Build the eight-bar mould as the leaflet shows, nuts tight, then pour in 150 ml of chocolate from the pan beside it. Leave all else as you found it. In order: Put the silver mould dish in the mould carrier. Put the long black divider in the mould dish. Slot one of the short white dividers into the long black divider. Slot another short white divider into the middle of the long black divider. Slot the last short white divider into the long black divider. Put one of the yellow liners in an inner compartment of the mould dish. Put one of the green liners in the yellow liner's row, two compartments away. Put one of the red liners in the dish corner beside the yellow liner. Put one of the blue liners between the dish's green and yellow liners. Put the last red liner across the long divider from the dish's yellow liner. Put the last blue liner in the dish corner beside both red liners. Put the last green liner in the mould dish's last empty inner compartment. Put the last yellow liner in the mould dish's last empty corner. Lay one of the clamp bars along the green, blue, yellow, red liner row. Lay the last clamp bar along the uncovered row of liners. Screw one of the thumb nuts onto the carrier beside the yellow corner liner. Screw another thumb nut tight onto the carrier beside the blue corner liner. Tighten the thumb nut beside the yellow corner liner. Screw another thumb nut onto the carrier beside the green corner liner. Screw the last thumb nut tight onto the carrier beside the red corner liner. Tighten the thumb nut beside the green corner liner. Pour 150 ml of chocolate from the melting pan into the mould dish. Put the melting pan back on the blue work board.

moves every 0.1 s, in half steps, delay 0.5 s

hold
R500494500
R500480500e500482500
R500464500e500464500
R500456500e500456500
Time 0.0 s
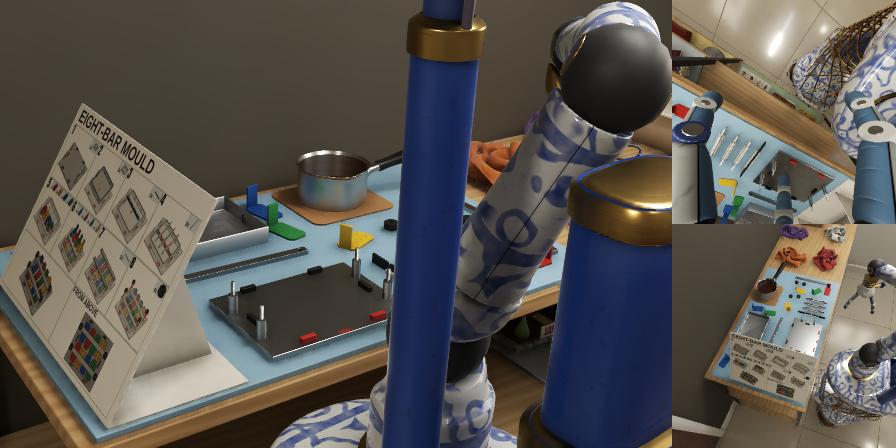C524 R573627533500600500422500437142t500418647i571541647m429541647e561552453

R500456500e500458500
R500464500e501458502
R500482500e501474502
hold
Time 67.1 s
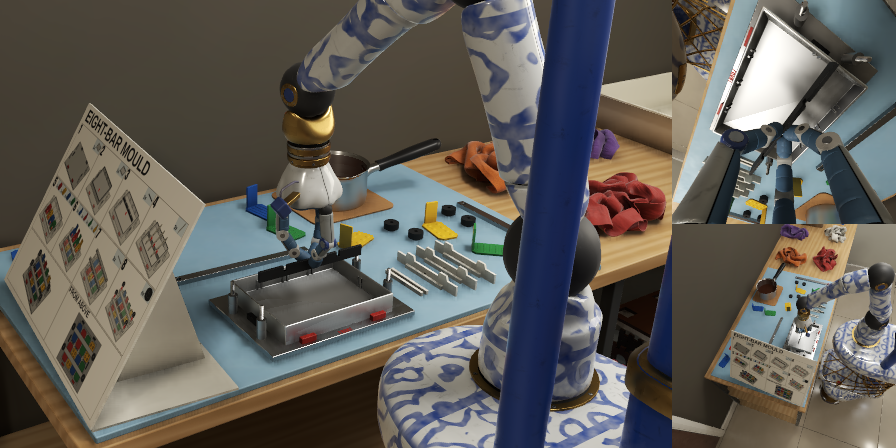C524 R493652555504600502443501582001t500491646i504505646m492505644e536538509

Ri492490494m508493495
hold
hold
R502504499499496494500
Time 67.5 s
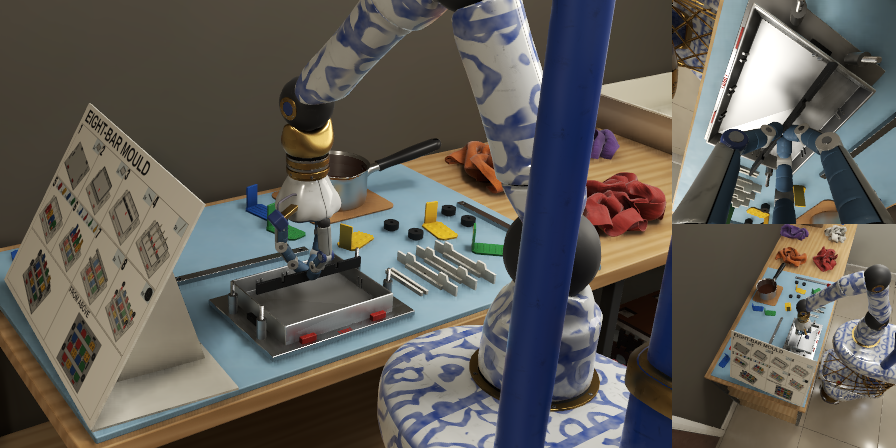C524 R493655555504600502443500582001t500490646i504505646m492505644e535539510

R503508498496494489500
R502512499498496488500
R500514500502498492500
R495510496501500497500
R492504493
R495504496497500504500
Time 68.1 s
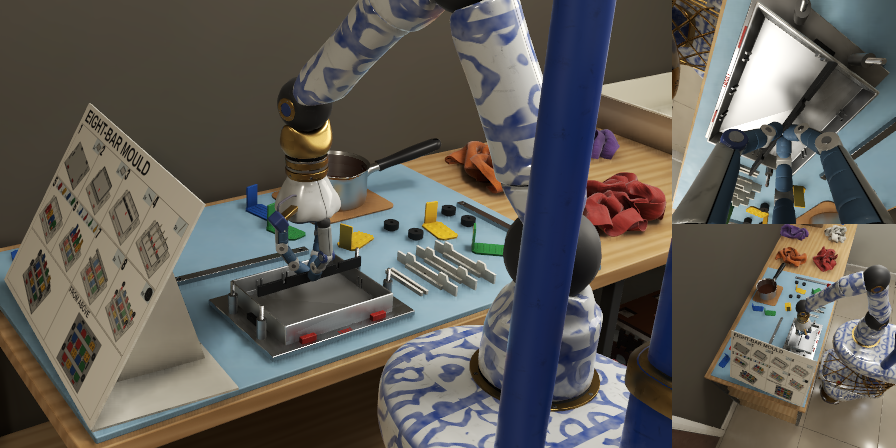C524 R493655554508600501441504581001t500490646i504505646m492505644e533540511

R497508499497500506500
R498510501497500506500t500512494i494491495m508493495
R500510500
R500508500499500503500
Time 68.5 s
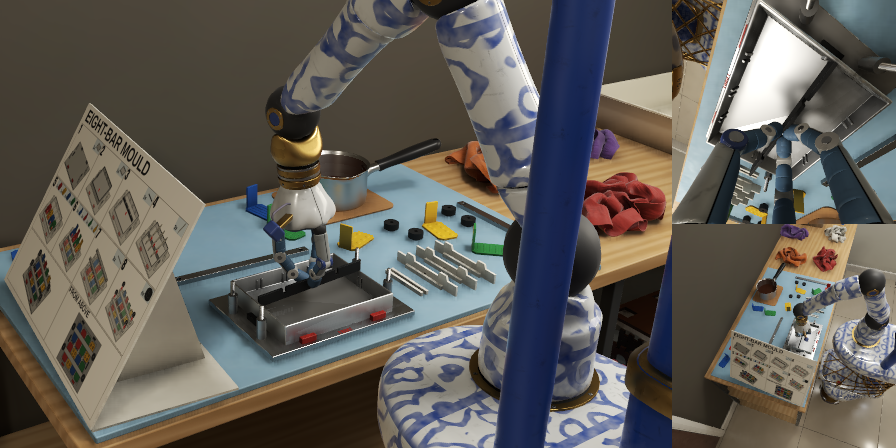C524 R493658554511599501441506580001t500490646i504505646m492505644e530541511

R498508501
R501510497498500501500
R503512496
R501512497
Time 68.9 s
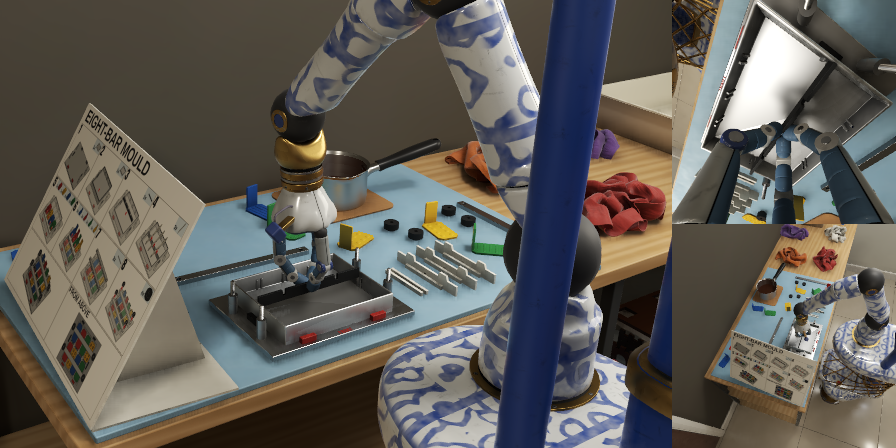C524 R493659554508600499440505580001t500490646i504505646m492504644e530541512

R498514501498500501500
R498510501
R498510501
R498510501501500502500
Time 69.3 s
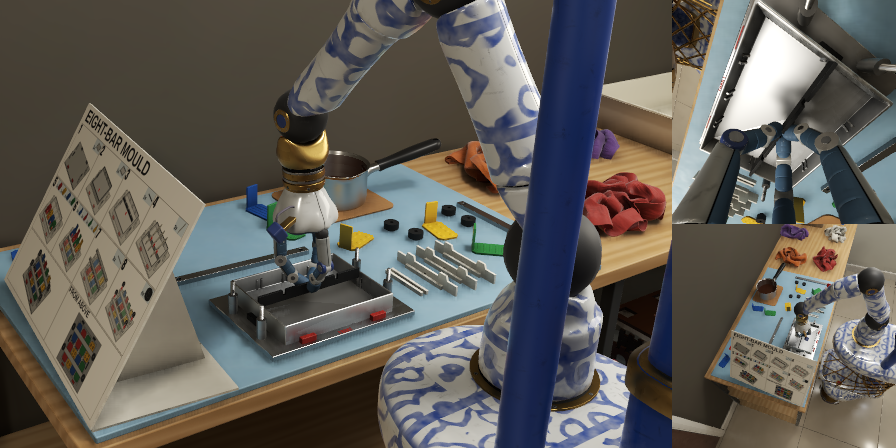C524 R493660554507600498440505580001t500490646i504505646m492504644e530541512

R498510501
R498508501
R498508501
Rt501513493i495491495m506493495
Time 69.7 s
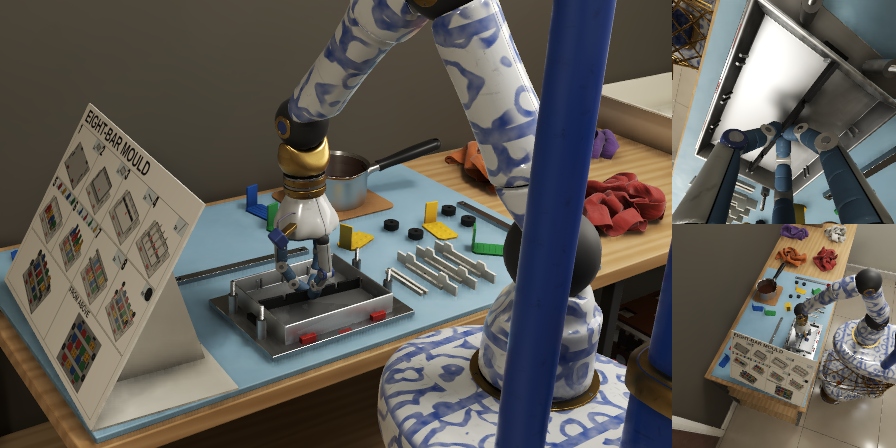C524 R493663554507600498440506580001t500490647i504504646m492504645e528542513

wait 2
R498506501t500507497i498496498m503497498
Rt500500501i500500501m500500501
R498504501t500499500i501501500m499501500
Rt500499500i501501500m499501500
Rt500499499i502501500m498501500
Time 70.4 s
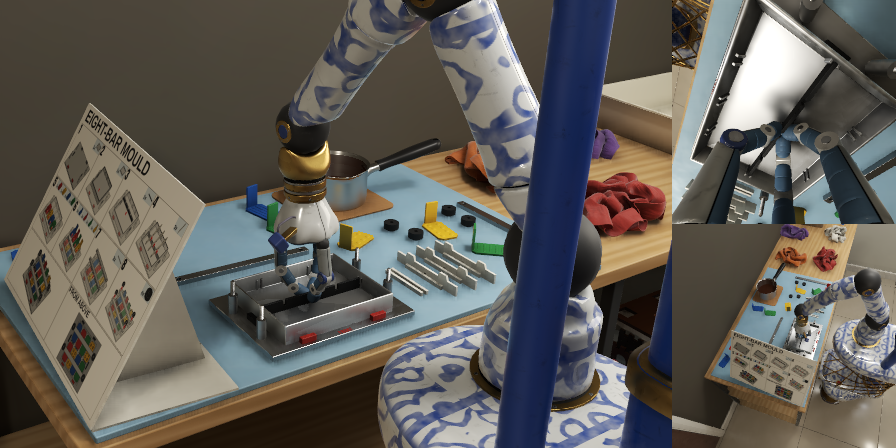C524 R493663554506600498440505580001t500489647i504504645m492504644e528542514

Rt500498499i503501500m498501500
R500500500t500492499i511505500m492505501
R500496500t500485499i516508501m486508502
R500478500t500484500i517509501m484510502
R502462503500504500500t500490500m489507501
R513454515500516500500i507503500m496503500
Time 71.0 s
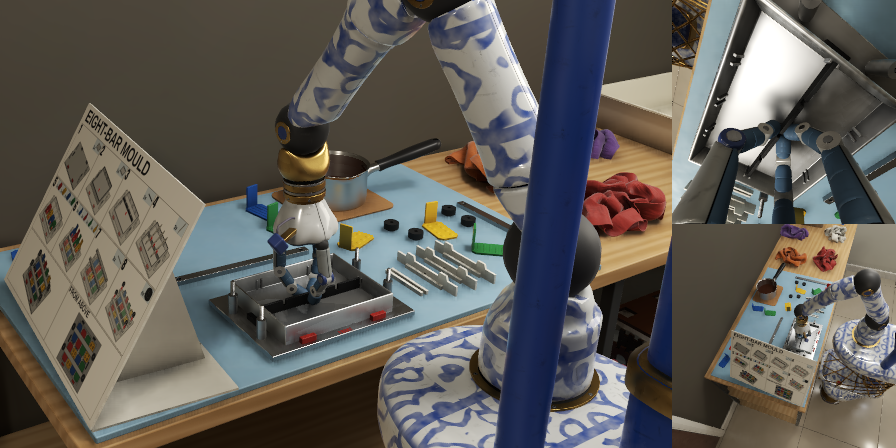C524 R493664554506600498440505580006t500486647i506505646m490505645e528542514

R527454528502534499500
R548460544503558501500
R564468558505576502500
R576476565505582502500
